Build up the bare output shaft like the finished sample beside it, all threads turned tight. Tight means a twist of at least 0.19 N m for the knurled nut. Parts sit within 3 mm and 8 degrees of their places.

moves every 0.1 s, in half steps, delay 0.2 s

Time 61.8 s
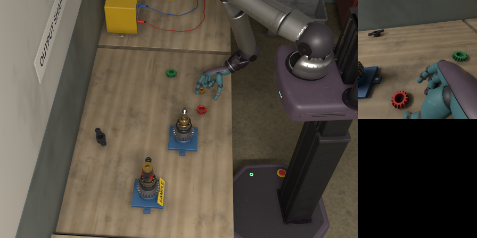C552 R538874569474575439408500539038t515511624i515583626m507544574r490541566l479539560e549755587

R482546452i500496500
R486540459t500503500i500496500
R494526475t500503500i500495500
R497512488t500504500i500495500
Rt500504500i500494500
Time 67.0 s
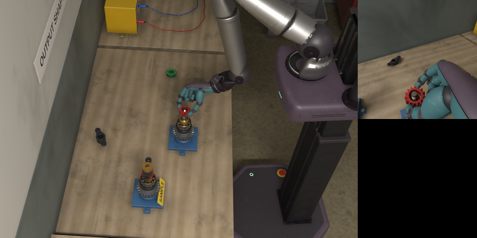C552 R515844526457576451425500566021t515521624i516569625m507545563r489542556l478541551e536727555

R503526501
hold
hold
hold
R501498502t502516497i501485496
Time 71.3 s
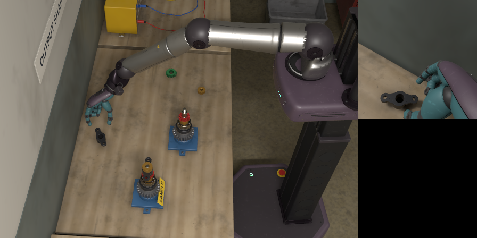C552 R436869530503593463400499491033t515514624i515580626m506543574r490540566l479539559e526764539

R506560468i500495500
R506552475500502500500t500504500i500495500
R503530486t500504500i500495500
R503514493t500504500i500494500
Rt500504500i500494500
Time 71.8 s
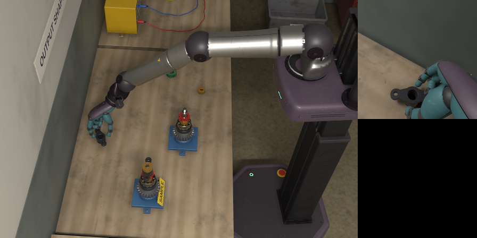C552 R436880524504593463400501491024t515519624i515573626m506543574r490540566l479539559e527775536

Rt500504500i500497500
Rt500504500i500500499
Ri500495499
Rt501510498i501486497m501500498r500500498l500500499
Rt501517496i502480495m501500497r500500497l500500497
Rt502519495i503479494m500500497l501500497
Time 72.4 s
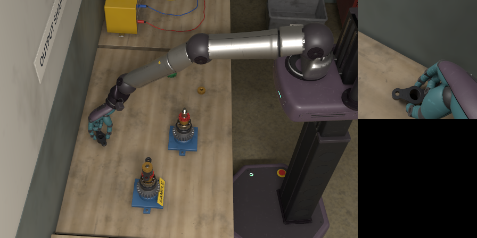C552 R436881524504593463400501492018t515523625i515569625m506543574r490540565l479540559e527776535

Rt502521494i503479494m500500497r500500497
Rm500500497r500500497l501501498
Rm500500497l500500498
Rm500500497r500500497l500500498
hold
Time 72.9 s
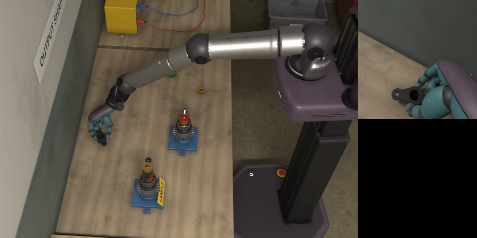C552 R436881524504593463400501492017t515524624i515567625m507544568r490540561l479540555e527776535

R506488501m500500497r500501497l500501498
R510468501500502500500
R523446502498504501500e491416515
R541426505496506500500m500501498r500501499l500501498
R565414506493508500500
R585408508490510499500
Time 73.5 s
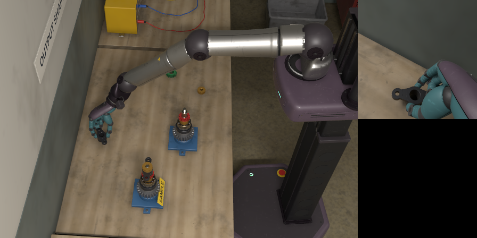C552 R439874525503592462400500494017t515524624i515568626m507544564r490541557l478541552e526764538

R600406508487512499500t501520494m500501499r500501499
R610406509486514500500
R613404511486516500500
R616404512490518499500
R615402513494520499500
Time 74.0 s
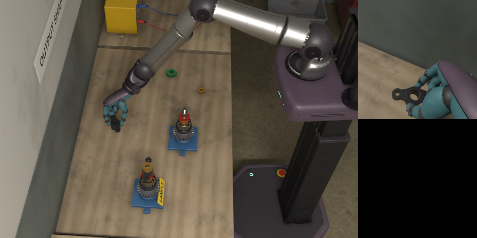C552 R456857526499589455400500502018t515524624i515568626m507545562r490542556l478542551e532735552

R616404512500524500500
R620408510504526500500
R625418507508528497500
R632432500511528495500
R639450495511528495500
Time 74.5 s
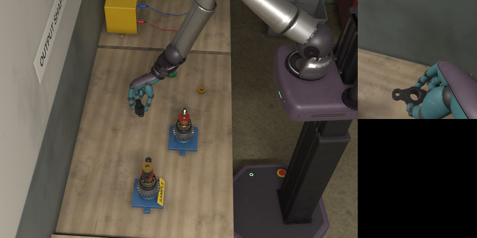C552 R479837528491589454402500518018t514524624i515568626m507545562r490542556l478542551e544708547

R637468492512526497500
R628484490511522498500e527462419
R605496491508516497500e513482435
R581506494505510497500e501498457
R554510496502506499500e493506478
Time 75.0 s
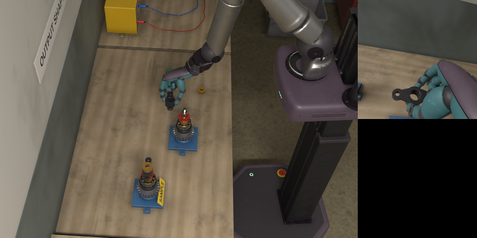C552 R507829526486592464407500536018t514524624i515568626m507545562r490542556l478542551e551696530

Re493508493
R513502501500502500500
hold
hold
hold
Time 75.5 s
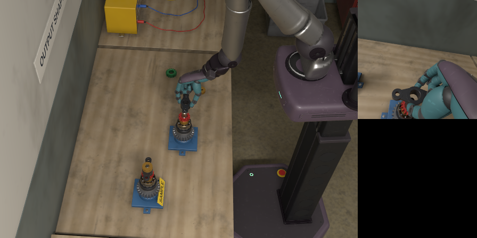C552 R515831526485593466408500539018t514524624i515568626m507545562r490542556l478542551e551697527

R500514500
R498532501500498500500
R498544501
R498544501
R501538502
R503534501
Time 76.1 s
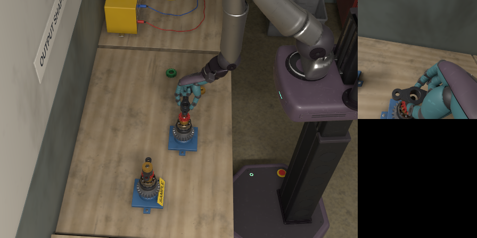C552 R515836526486593466408500539018t514524624i515568626m507545562r490542556l478542551e545703528

R503532501
R503530501
R503522501
hold
hold
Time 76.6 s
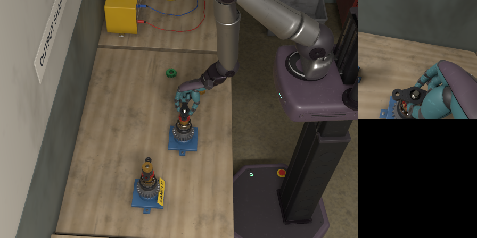C552 R515844525486593465408500539018t514524624i515568626m507545562r490542556l478542551e539710528

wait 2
R503500501t501510498i502489497
R503498501t499500500i500499500
Rt500498500i500502500
R503496501t500496500i500504500
R503482501500502500500t500490500i500511500m500499503r500499502l500499501
R504462507502504499500t501489500i500514499m500499506r500497503l501498505
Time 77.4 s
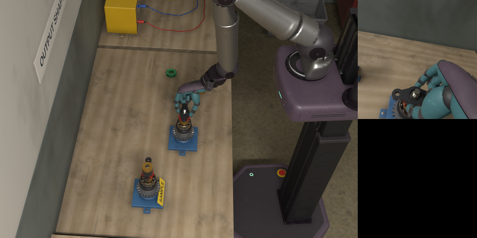C552 R515844525486593466408500539021t514522624i515570626m507545562r490542556l478542551e539710528

R514442526503506498500t501493500i500509499r500499506l500499504
R528436551505506497500i500503500m500500506r500500504l501498504
R543458579504508495500m500500505r500500503l501499504
R553492599504510495500m500499505r500500502l501499504
R554528608506512494500r500500502
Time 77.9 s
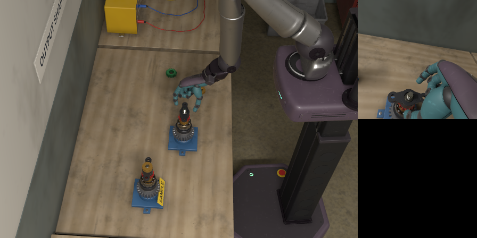C552 R518834532486594468409501542037t515511624i515583625m507544571r490540562l479539556e548700531

R549548611510514494500r500500502e465552560
R540558609512518493500r500500502e458564546
R535564608515522490500r500500502
R531570606519526488500
R526572604522530486500
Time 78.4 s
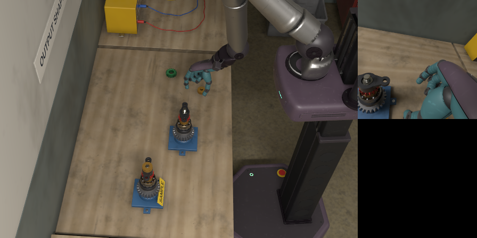C552 R527842553488596475414502551037t515511624i515583626m507543574r490540565l479539559e542709543

R525576603523532483500
R525576600524532482500
R527578596523530483500
R526576590520526487500
R523566573514520491500
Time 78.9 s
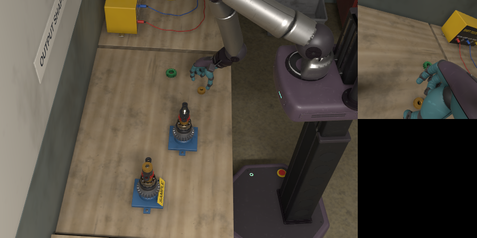C552 R533859577496600493428502570037t515511624i515582626m507543574r490540566l479539559e533726545

R518552555510514494500
R512532530
hold
hold
hold
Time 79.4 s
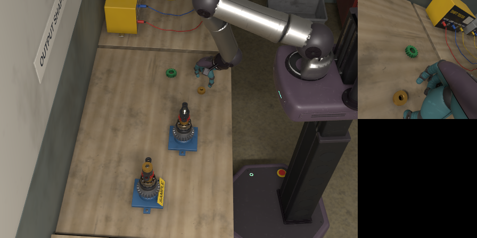C552 R537870588500600500435500576037t515511624i515582626m507543574r490540566l479539559e530738547

hold
hold
hold
R500498500
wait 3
R499512498t500505500i500495500
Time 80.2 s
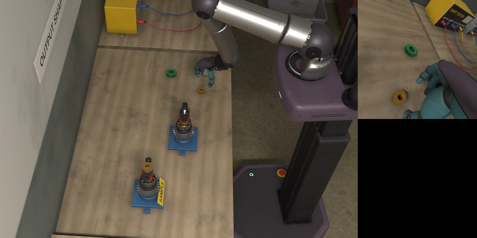C552 R536870588500600500435500576037t515511624i515582626m507543574r490540566l479539559e530738546

R497524495
R495544492t500505500i500495500
R492556491t500504500i500495500e487560491
R493558493t500503500i500495500e489560493
R497550495t500503500i500494500e491552494
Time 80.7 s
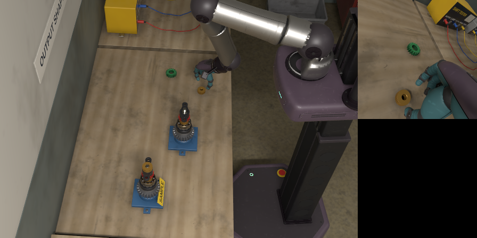C552 R535876587500600500436500576028t515517624i515576626m507543574r490540566l479539559e528744546

R501530497t500504500i500494500e495532496
R502514499i500494500e498518497
Rt500504500i500497500
Rt500504500i500500499
Rt500504500i500501500
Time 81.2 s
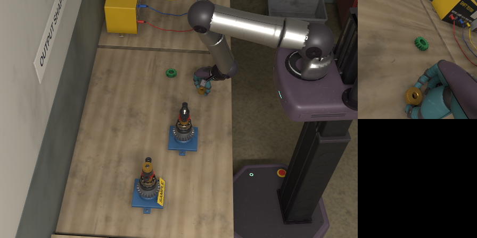C552 R535882587500600500435500576018t516523624i515569625m507543574r490540566l479539559e527751545

Ri501495499
Rt500507499i501488498m500500498r500500498l500501498
Rt501512497i502484496m500500497r500500497
R501490497500498500500t501514496m500500497l501500497
R500472493500496500500t501515496i502485496m500500497r500500497l501500498
R495448477498492501500m500500497r500500497l501500498
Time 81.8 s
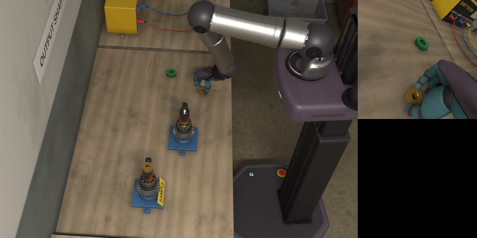C552 R535882587500600500435500576016t516524624i516566625m507543571r490540563l479539557e527751545

R488424455498488501500m500500497l500500498
R481410432498482501500m500500497r500500497l500500498
R474402414500476500500
R474404406500472500500m500500497r499501497l500501498
R473406401500470500500
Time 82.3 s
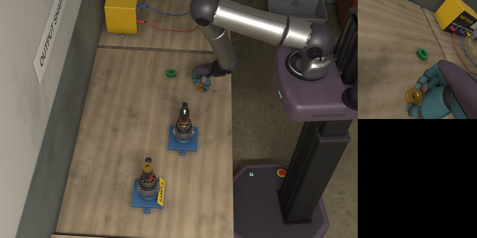C552 R531865575500600500427500568016t516524624i516566625m507543566r491540559l479539554e529735538

R472408399498468501500
R470408400498466501500m500501498r500501499l500501499
R470408400498464501500e562396430
R470408400500464500500e573396433
R471410398500464500500m500501499r500501499l500501499e583400436
